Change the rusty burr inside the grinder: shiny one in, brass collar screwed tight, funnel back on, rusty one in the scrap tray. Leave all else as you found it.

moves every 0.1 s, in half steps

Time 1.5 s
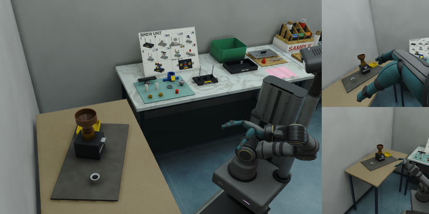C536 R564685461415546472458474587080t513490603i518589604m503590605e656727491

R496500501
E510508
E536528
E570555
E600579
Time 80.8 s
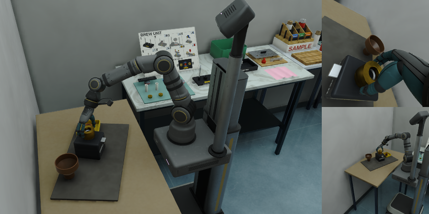C536 R418732520500600501457501410066t513500604i520579605m505579605e500659552

R498500502498362500500
R500500502500364500500
R500502502500364500500
R500502500500366498500
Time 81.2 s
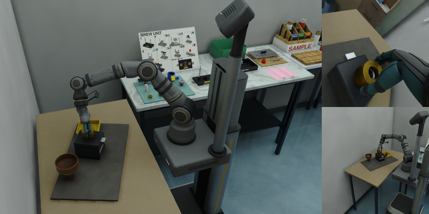C536 R418732520499600500536500407066t513500604i520579605m505579605e482673555

R500502500500396498500
R500500500502440498500
hold
hold
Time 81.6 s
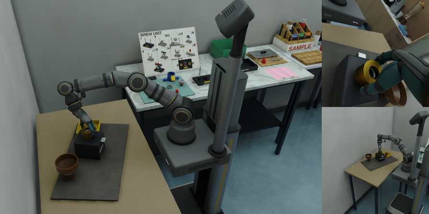C536 R418732520500600500574500433066t513500604i520579605m505579605e473684550

hold
Rt500502500i500498500m500499500
Rt500505500i500494500m500495500
Rt500505500
Rt500505500i500495500m500495500
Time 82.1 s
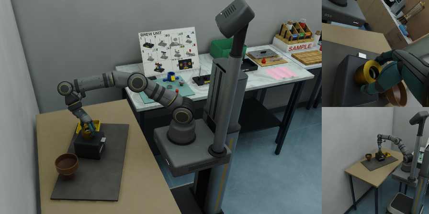C536 R418732520500600500574500433058t513504604i520574605m505575605e473684550

Rt500505500i500495500m500495500
Rt500501500i500499500m500495500
Rt500503500i500499500m500499500
Rt500512500i499494500m500496499
Rt501520499i499490500m500492499
Rt501523497i499488499m500489498
hold
R500500500500510500500t501523497i499487499m500488498
R500502500498524500500
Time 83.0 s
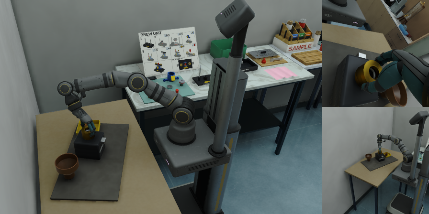C536 R418732520500600501574500433052t513507605i520572605m505572605e473683550

R500502500498548500500m500489498
R500502500500572500500
R500502500500598500500
R500502500500618500500
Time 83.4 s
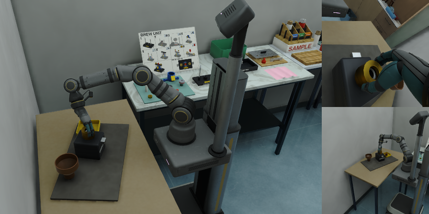C536 R418732520500600500551500414052t513507605i520572605m505572605e480675555

R500502500500628500500
R500502500500632500500
R500502500500632500500
R500502500500632500500
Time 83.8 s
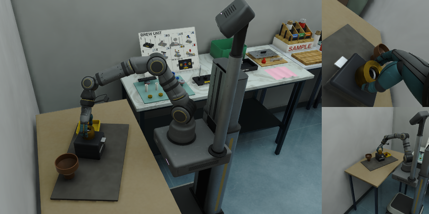C536 R418733520500600500469501405052t512507605i520571605m505572605e497661553

R500502500500628500500
R500504500500624500500
R500504500500614500500
R500502500500600502500
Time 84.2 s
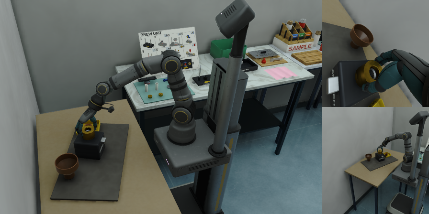C536 R418733520501600500417501445052t512507605i520571605m505572605e510655545

R500502500500590500500e526494464
R500502498502584500500
R500502498502588498500
R498502500502592500500t504523496
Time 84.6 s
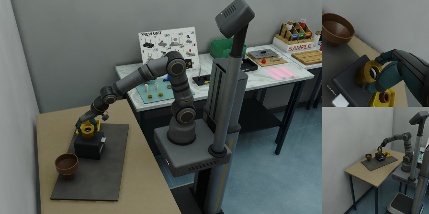C536 R418733520501600499400501496052t511508605i520572605m505572605e514654540

R498502500504600500500
R498502500504612500500
R496502500504624500500
R496502500504632500500e430540430
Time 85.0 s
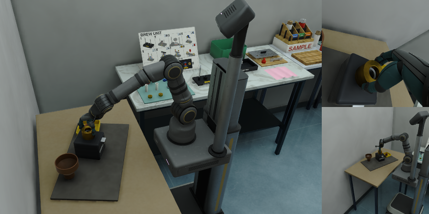C536 R418733520501600498416501554052t513508604i520572605m505572605e508656534

R498502500504634500500
R498502500504634498500
R498502500502634498500
R498502500502634498500
